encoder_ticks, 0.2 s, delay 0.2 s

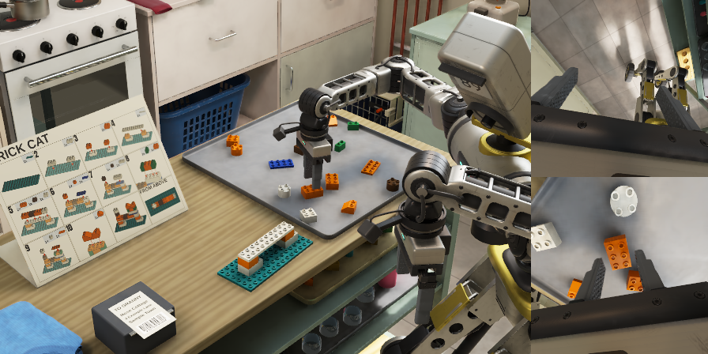R joints 75 77 -74 117 -92 93 25, 369 -341 50, 0 0 -100, 24 -97 0, 43. L joints 5 121 18 106 127 -101 24, 319 377 283, 0 0 -100, 0 -100 0, 110. Torso joints 310. Base. Camera 631 1316 1081, -7 -85 -52, -100 9 0
2903,2925,1203,3375,999,3101,2334,43,2103,3424,2258,3253,3492,894,2316,110,310,0,0,2048

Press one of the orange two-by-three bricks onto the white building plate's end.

2870,2918,1183,3377,964,3063,2343,43,2104,3423,2258,3253,3491,894,2316,110,310,0,0,2048
